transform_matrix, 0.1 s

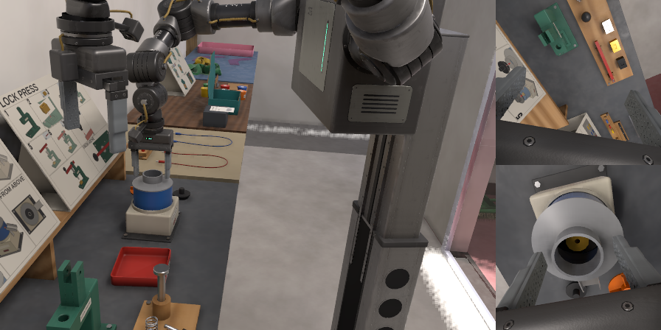R 491 -188 168, 0 0 -100, 99 -16 0, 74. L 533 342 467, 0 0 -100, -64 77 0, 110. Base. Camera 410 965 685, -14 -91 -39, -99 13 7
right matrix: 0.164 0.986 -0.004 0.491 0.986 -0.164 -0.004 -0.188 -0.005 -0.004 -1.000 0.168; gripper: 0.074
left matrix: -0.765 -0.644 -0.002 0.533 -0.644 0.765 0.000 0.342 0.001 0.001 -1.000 0.467; gripper: 0.110
base: 0.000 0.000 0.000

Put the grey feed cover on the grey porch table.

right matrix: 0.164 0.987 0.000 0.490 0.987 -0.164 -0.001 -0.189 -0.001 0.001 -1.000 0.159
left matrix: -0.765 -0.644 -0.002 0.532 -0.644 0.765 0.001 0.341 0.001 0.002 -1.000 0.468
